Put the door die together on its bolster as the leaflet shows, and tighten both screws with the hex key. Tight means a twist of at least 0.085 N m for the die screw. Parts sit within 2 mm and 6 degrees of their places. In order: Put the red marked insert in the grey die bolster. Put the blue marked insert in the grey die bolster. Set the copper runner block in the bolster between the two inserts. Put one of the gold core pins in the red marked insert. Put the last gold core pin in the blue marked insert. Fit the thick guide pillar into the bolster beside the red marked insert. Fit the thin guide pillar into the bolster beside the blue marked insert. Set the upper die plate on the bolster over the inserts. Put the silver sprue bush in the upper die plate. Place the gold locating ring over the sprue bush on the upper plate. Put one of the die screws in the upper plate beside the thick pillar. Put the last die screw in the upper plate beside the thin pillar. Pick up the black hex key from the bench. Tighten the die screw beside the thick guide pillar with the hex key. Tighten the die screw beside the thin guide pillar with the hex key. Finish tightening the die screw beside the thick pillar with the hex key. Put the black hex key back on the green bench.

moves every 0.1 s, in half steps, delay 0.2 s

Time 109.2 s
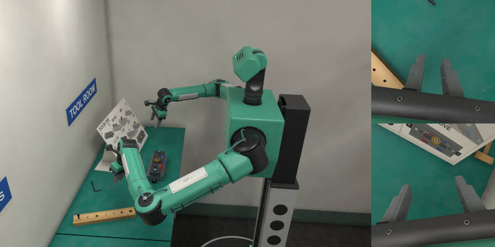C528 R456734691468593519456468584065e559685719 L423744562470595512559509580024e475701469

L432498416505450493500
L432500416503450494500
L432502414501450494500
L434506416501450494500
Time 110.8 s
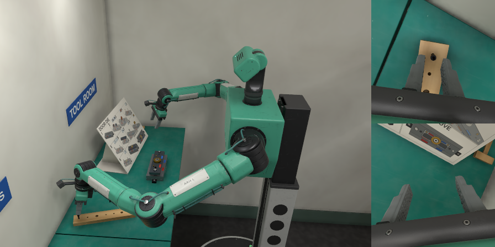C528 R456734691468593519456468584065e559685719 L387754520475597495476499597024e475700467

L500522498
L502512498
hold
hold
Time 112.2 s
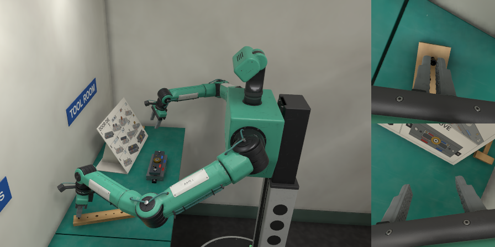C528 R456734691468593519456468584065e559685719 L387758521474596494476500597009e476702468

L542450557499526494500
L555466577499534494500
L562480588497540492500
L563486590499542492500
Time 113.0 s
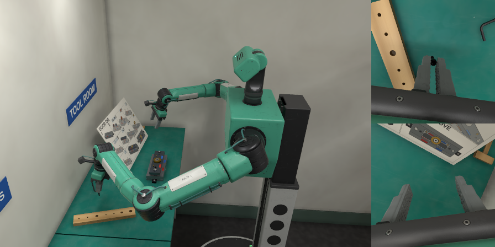C528 R456734691468593519456468584065e559685719 L406746549480598501520503598009e473699473

L562490588501540496500
L562490588501542496500
L563488590502542498500
L563488590502542498500
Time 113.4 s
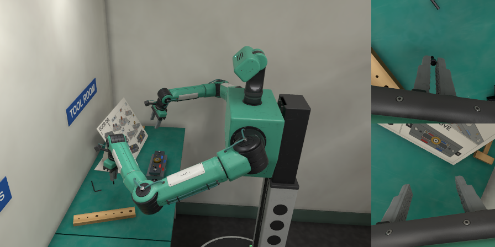C528 R456734691468593519456468584065e559685719 L419744568485599506548502588009e471699481

L565488590504542497500e498506561
L562490588504540497500
L564490588504540499500
L562488588504542501500
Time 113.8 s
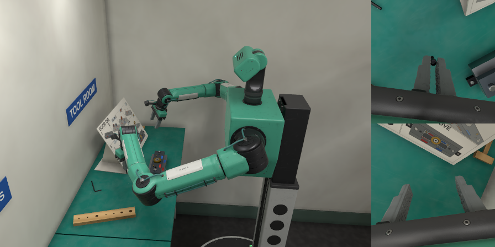C528 R456734691468593519456468584065e559685719 L432742587490599512572500569009e470699493

L562488588506542501500
L563488590506542501500
L563488590506540501500
L563488590506540501500
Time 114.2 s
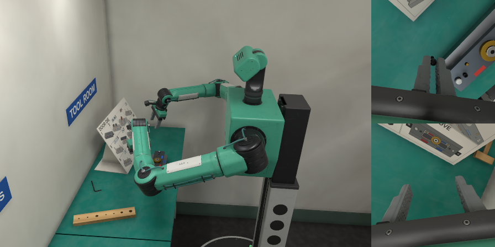C528 R456734691468593519456468584065e559685719 L445740606493598517590498545009e470698506

L562490588506542503500
L564494588506542503500
L562504586506540503500e524504573
L555518577506534503500
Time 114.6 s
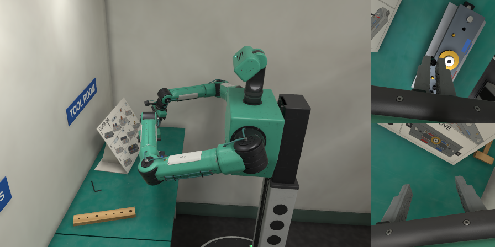C528 R456734691468593519456468584065e559685719 L457739625498598522599499516009e471697520

L537534549506522503500
L517540520504510501500
L504528501
hold
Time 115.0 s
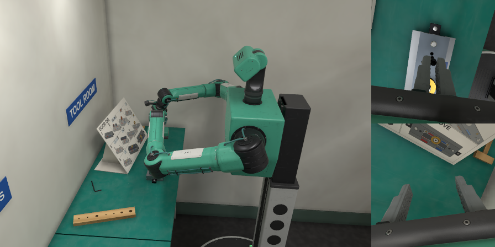C528 R456734691468593519456468584065e559685719 L467744639501597525600501495009e476698533

hold
hold
L500502498
L497506496
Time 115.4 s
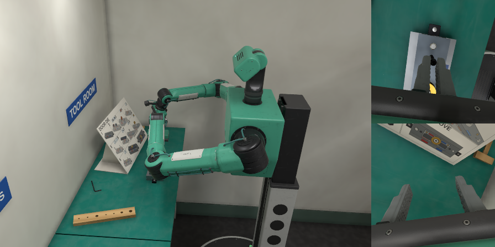C528 R456734691468593519456468584065e559685719 L467746639501597526600500495009e477700533

L499508496500502500500
L502506498
L502508498
L502508498
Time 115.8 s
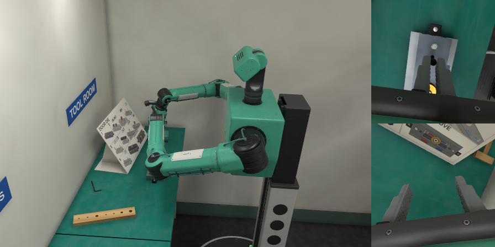C528 R456734691468593519456468584065e559685719 L466748639501597526600500494009e477700533

L502504498
hold
hold
L502504498
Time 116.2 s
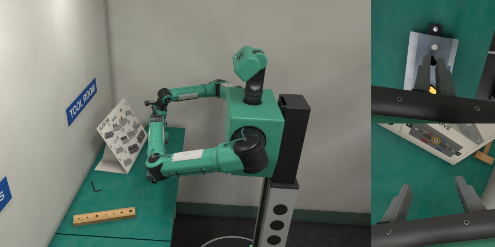C528 R456734691468593519456468584065e559685719 L466749639501597526600500494009e477701533

L502510498
L502514498
L502514498
L502514498
L502514498
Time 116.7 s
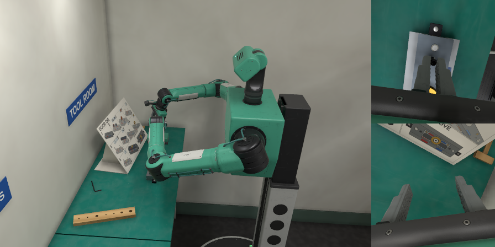C528 R456734691468593519456468584065e559685719 L466752639502597526600500494009e478702533

L502508498
hold
hold
L502500498500500500510
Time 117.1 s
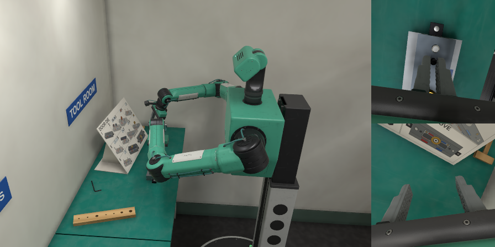C528 R456734691468593519456468584065e559685719 L466754639501597526600500494009e478703533

L502500498500500500509
hold
hold
L504490499
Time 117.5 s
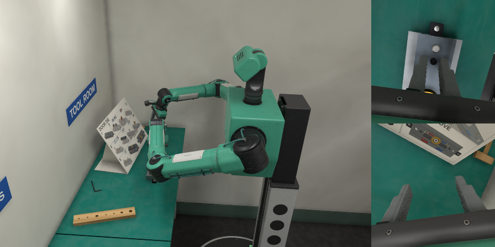C528 R456734691468593519456468584065e559685719 L466755639502597526600500494018e479703533

L504480497
L493466493500498502500
L477454481502494502500
L455454464504492501504
L430470447506488501500
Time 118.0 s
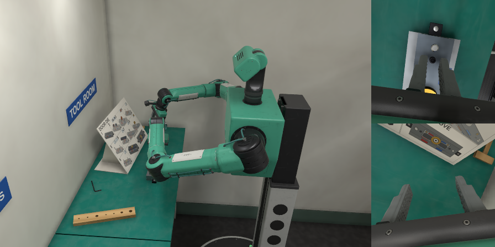C528 R456734691468593519456468584065e559685719 L466751639501597526600500494018e478702533

L415486437506486503500e482500444
L410498433506484503500e488508443
L410504433508484503500
L408504432508484503500
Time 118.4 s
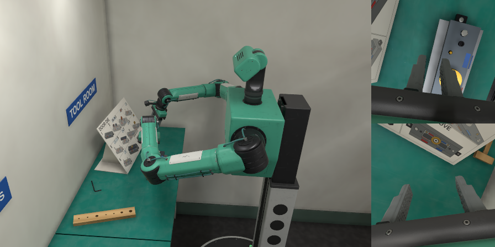C528 R456734691468593519456468584065e559685719 L453745630497596529600502502022e473699523

L410504431508484503500
L410504433508484503500
L410506433508484503500
L410504433508484503500
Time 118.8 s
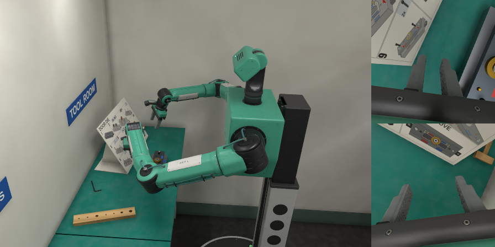C528 R456734691468593519456468584065e559685719 L433746616492594534599503514022e471700511

L410504433510484503500
L410504433510484501500
L410506433510486501500
L410506433510486503500
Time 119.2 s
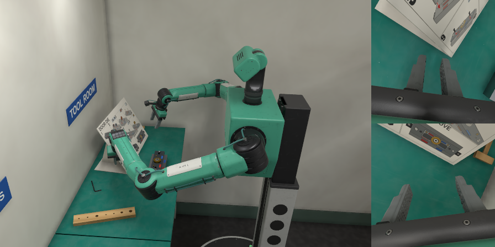C528 R456734691468593519456468584065e559685719 L414747603487591539597503525022e470700502

L413514435510486503500
L421526440508486501500
L441540453506488501500
L468548474
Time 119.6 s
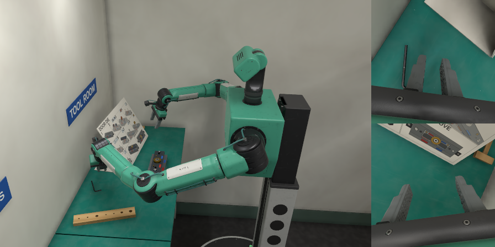C528 R456734691468593519456468584065e559685719 L395749589482588544594501535022e470700498

L490540489
L502520498
hold
hold
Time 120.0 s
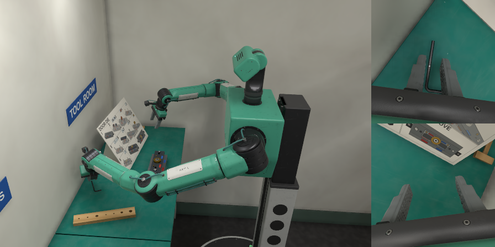C528 R456734691468593519456468584065e559685719 L386758583480587546592501540022e471702501

L502496498
L500504498
L498520502
L498532502502498500500
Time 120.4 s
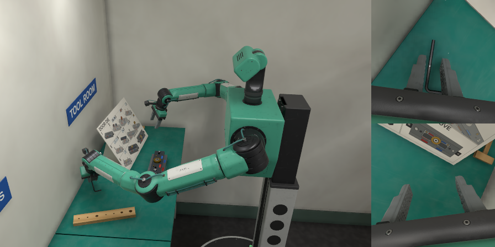C528 R456734691468593519456468584065e559685719 L386759583479587545592501540022e471702501

L500534500
L502528498
L504520497
hold
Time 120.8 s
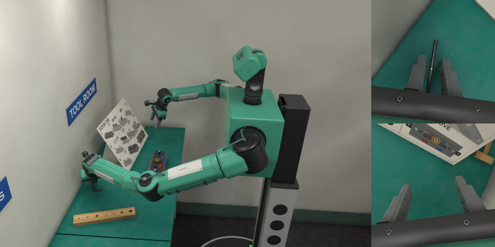C528 R456734691468593519456468584065e559685719 L385765583479586546591500541022e472704504

L504502497
hold
L504502497500500500478
hold
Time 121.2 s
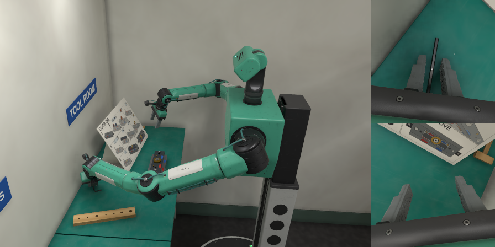C528 R456734691468593519456468584065e559685719 L385767583479586546591501541022e472705505

hold
hold
L502502498
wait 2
L502488498
R502496498 L504472497
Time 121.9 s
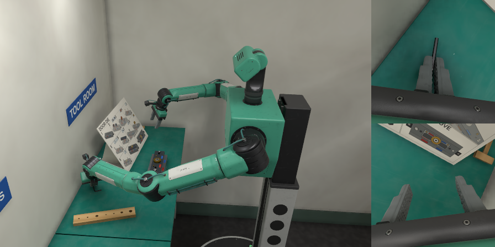C528 R456734691468593519456468584065e559685719 L386767583479586546591501541004e472705505

R502486498 L513446492503492494500
R505472495 L528432484508480483500
R507454481502492498500 L547428477512466472500e504504439
R511442462504480497461 L563438471515454464500
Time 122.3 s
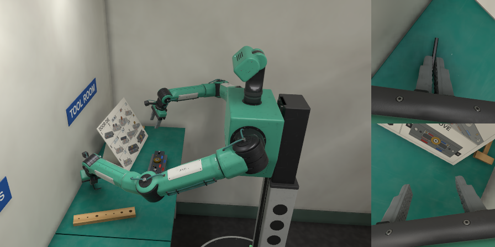C528 R456734691468593519456468584065e559685719 L386764583479586546591500541004e472704501

R515446435505462495500 L568450469516448457500
R520454412507448495500 L568456467516448455500
R524466396509438495500 L568460469516448453500
R526474392511436494500 L570462468514448454500
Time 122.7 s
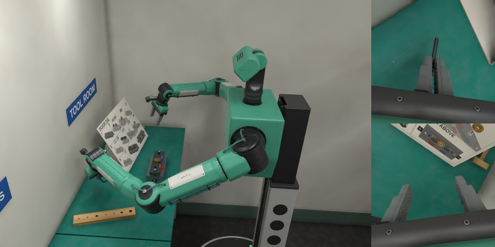C528 R457723684467593517444467576065e557683719 L397750578485586549571474566004e473705487

R522478392511436494500 L569462473512450454500
R516478391512436496500 L568462479512450452500
R509478390512434498500 L567462487510450452500
R505480390512434500500 L566462493507450451500
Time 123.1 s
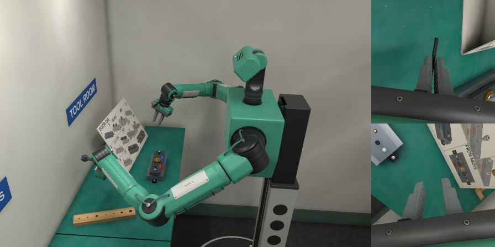C528 R461718665466593510419465546026e550686717 L410743572492584553536452580004e477709474

R499478389512436502500 L565460503505452451500
R495478390513436504500 L566460513505452451500
R491478390513436504500 L564460526503452451500
R487478391513436506500 L562460538503452449500
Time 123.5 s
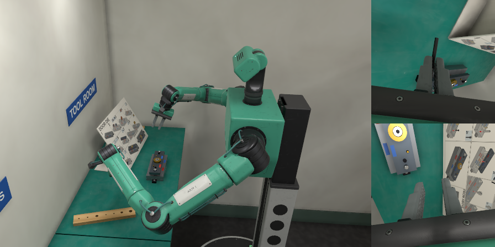C528 R462713640463593500407463495026e535693710 L425734570502581558481443580004e481711468

R483476389513436508500 L562462554501454449500
R479478392515436508500 L557464561500456452500
R478478396515438510500 L546470558501466462500
R477480402514442510500 L535476548500474472500
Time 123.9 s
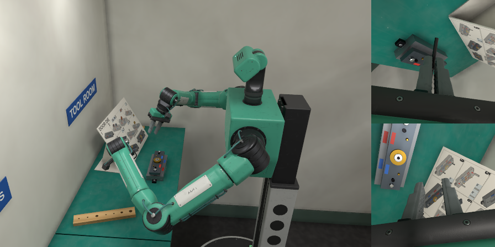C528 R459709617461592492422462450026e517695699 L438727578510578562438457565004e481714471

R481482420510454511500 L520488526500486484500
R486486439507466509500 L508494511
R493492467505482505500 L502498500e503506508
hold
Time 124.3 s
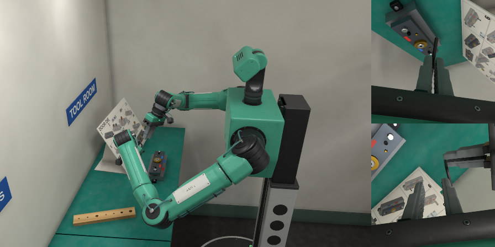C528 R454705597460590485451465420026e502693686 L445722588515575564418473551004e480715478

hold
R502498500498500500500
hold
hold
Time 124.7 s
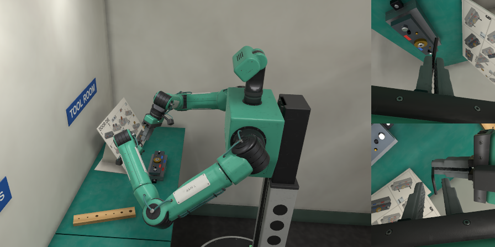C528 R453704593459590484458466416026e499693683 L445722588515575564418473551004e481716479

hold
R504498499
R500506498
R493520495
R489532491500498498500
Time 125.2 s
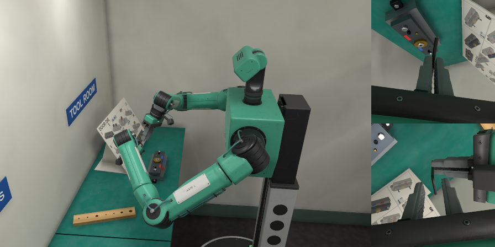C528 R453704593459590483458465416026e500693683 L445722588515575564418473551004e480716479

R487536492
R487534494500500500500
R489526493
R495514495
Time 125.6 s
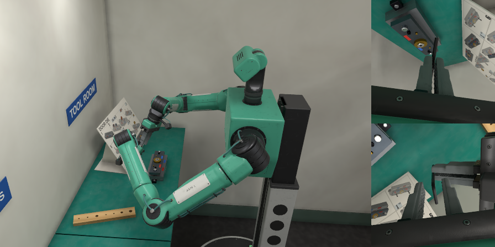C528 R450711592460590482459465416026e500695683 L445722588515575564418473551004e480716479

R499506496
R502500500
hold
R502496500500500500474
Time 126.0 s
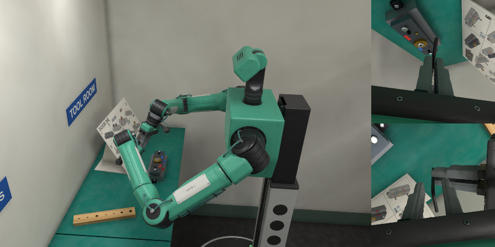C528 R449715591460590483459465416026e501697682 L445722588515575564418473551004e480716479

hold
hold
hold
hold
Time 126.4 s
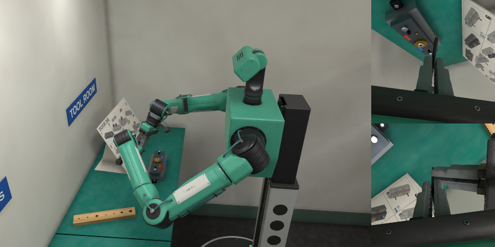C528 R449714591460590483459465416005e501697682 L445722588515575564418473551004e480716479

hold
L502498500500500500517
hold
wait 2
L501490490
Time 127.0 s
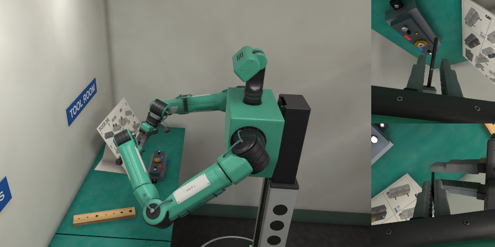C528 R449714591460590483459465416004e501697682 L445722588515575564418473551021e480716479

L497474476
L484462472
L465460479
R509506505508490497500 L455470492
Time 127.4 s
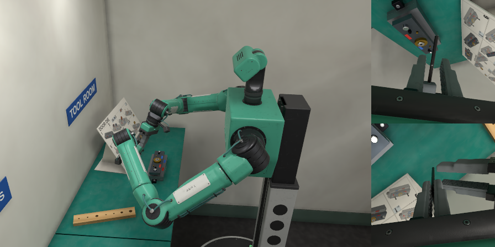C528 R449714591460590482459465416004e501697682 L444719585515575564418473551021e480715478

R518518516519470491500 L454484506502500500500
R532530528528448484500e504486514 L467494511
R542540539535428477500e506484517
R548544542537418473500
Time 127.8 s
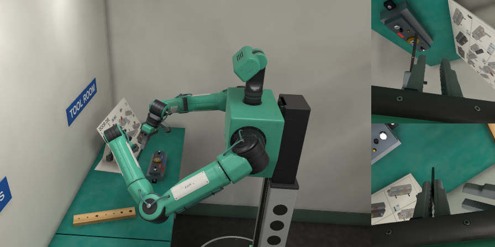C528 R451717593466593485470474408004e501696683 L435714585515575565418473551021e477710479

R548542540532416471500
R543538535525426472500
R532528530515442478500
R521518519510462485500
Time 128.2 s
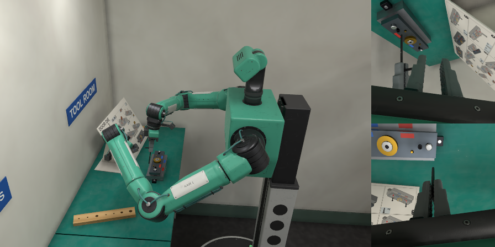C528 R460726601490599495523498403004e502692687 L434714585515575565418472551021e476709480

R511508509505482493500
hold
hold
hold
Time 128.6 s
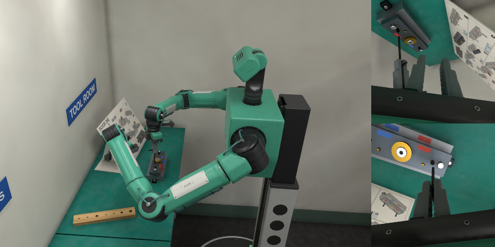C528 R464730605500600500545500411004e503691688 L434714585515575565418473551021e476709480

R504508499
R506518501
R506522501
R504516501
R502512500
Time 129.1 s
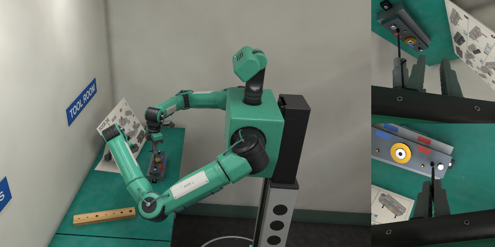C528 R464732605500600500545500411004e503692688 L434714585515575565418472551021e476709480

R502508500
R502506498
R502508498
hold
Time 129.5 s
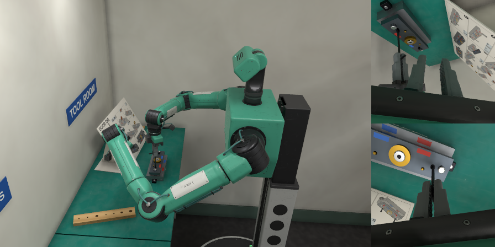C528 R464735605500600500545500411004e504693688 L434714585515575565418472551021e476709480

hold
R502502500
R502500500
hold
